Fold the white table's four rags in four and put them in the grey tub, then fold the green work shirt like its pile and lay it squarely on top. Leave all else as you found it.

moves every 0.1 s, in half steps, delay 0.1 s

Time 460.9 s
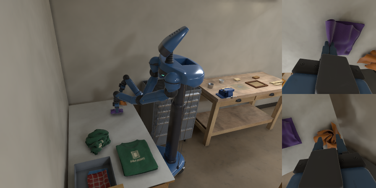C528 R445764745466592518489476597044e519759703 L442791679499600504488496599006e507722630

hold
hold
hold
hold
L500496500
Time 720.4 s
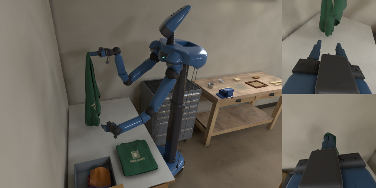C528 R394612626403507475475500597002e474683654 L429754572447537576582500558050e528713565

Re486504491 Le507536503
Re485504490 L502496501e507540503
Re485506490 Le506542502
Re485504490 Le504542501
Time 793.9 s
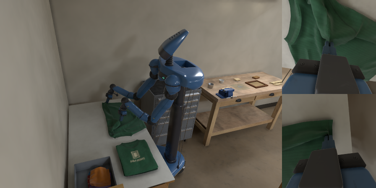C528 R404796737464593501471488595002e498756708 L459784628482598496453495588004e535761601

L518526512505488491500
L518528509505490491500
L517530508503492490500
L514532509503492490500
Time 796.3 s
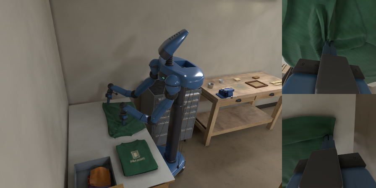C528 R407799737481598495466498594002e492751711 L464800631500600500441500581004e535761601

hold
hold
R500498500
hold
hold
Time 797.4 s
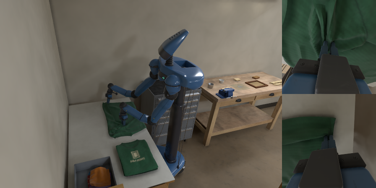C528 R407799738481598495466498594012e492751711 L464800631500600500441500581020e535761601

hold
R500500500
hold
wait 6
R504476501 L497472500502502510500
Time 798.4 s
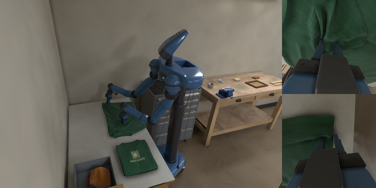C528 R406799738481598495466498594034e492751711 L464800631500600500441500581036e535761601

R507454501 L496446502505502517500
R510446500502502507500 L497440500505502519500
R513446503504502511500 L498446499504502521500
R517448504507500511500 L497450497501504521500
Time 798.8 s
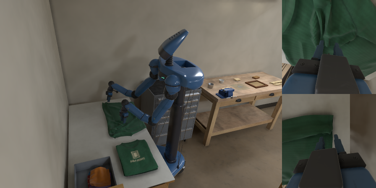C528 R408790738477597497467496594034e493752711 L463789632488599503443490581036e537762600

R522452502507500511500 L497452500499508520500
R527454501505500509500 L498456499499508520500
R532454502507500508500 L501456498499506520500
R537456502508500509500 L503458497497506516500
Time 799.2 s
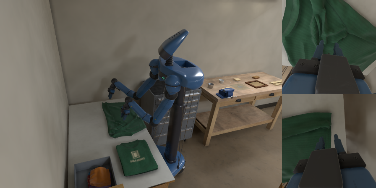C528 R413779738470595501468489594034e498755709 L463779631472596504449482584036e540764600

R544458500508500509500 L505462497496508512500
R550460499507500508500 L505464497496506515500
R552462499508500509500 L505466497499506517500
R557466500508500509500 L507470498497506516500
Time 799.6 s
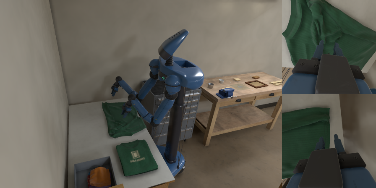C528 R423769738463593507469480593034e505759707 L464770631462592504456478587036e542764600

R557470500507500508500 L508476496496506512500
R536482501505500504500 L505486497496504505500
R513494500
L499500502500500500500
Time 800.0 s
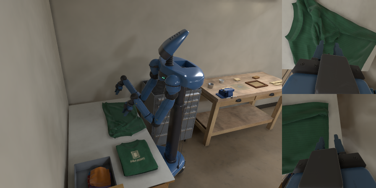C528 R433764738458590511470475592034e512763705 L465766630455589503461477589036e545765599

hold
hold
hold
hold
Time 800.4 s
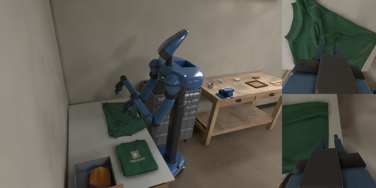C528 R433764738459590511470475592034e512763705 L465766630455589503461477589036e545765599

L503498500
hold
L500500500
hold
R500500500
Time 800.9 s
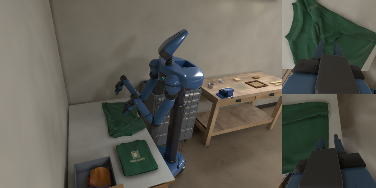C528 R433764738459590511470475592034e512763705 L465766630456590503461477589036e545765599

R500496500 L500496500
R500484500e501486498 L500484500e500486500
R500468500e501468498 L500468500e503468500
R500456500e500458500 L500456500e500458500
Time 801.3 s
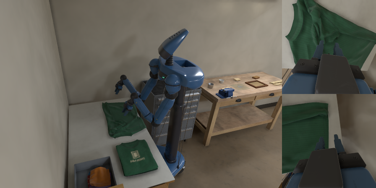C528 R433762738459590511470475592034e512762705 L465763630455589503461477589036e545764600

R501448498e496456502 L503448500e496456502
R501448498e496456502 L501450498e496456502
R500454500e500458500 L500456500e499458502
R500458500e500460500 L500458500e500460500
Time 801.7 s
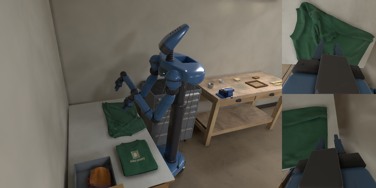C528 R433751738459590511470475592034e511752706 L465752630455589503461477589036e544754600

R500460500e501460498 L500460500e500460500
R500460500e501460498 L500460500e501460498
R500462500e504460498 L500462500e504460498
R500472500e509464495 L500472500e508462496
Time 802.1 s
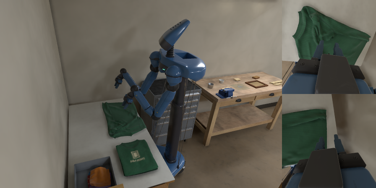C528 R433742738459590511470475592034e511743706 L465743630455589503461477589036e544745600

R502488501 L500488500
hold
R500500500
hold
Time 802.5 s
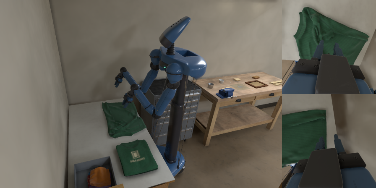C528 R433740738459590511470475592034e512738705 L465741630456590503461477589036e545740599

hold
R509504502501492496506 L515504497495512496504
R517508504502484491500 L529512493492526494500
R522510505503480493500 L533514491492530494500
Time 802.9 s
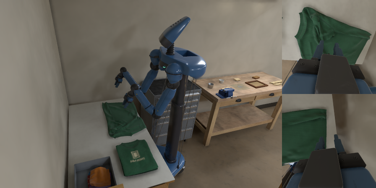C528 R434740739460591510466475591034e512738706 L467742630457590504466480592036e545741599

R521512506505480497500 L532514492493528497500
R518514507506480499500 L531516494493528499500
R518514507507480498500 L529516493494528501500
R519514508507480498500 L529516493494528501500
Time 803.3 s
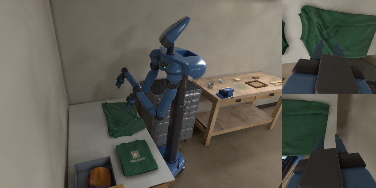C528 R438743740462592508452473583040e515739706 L474745628460591508487486598040e551742596

R521516506508480496500 L530516491493528499500
R521516506508482493500 L530518491490528497500
R522518508505482491500 L530520491488528493500
R522520508505482491500 L530518491489528494500
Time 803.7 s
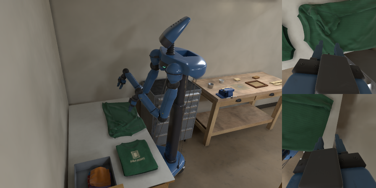C528 R443747742464593507439471573040e518740705 L481749626464593510509492599040e558744592

R519518508508482493500 L529518493491528498500
R521518509511480496500 L529520493492528501500
R521518509511482496500 L530520491489528501500
R522520508506482492500 L532518490487528497500
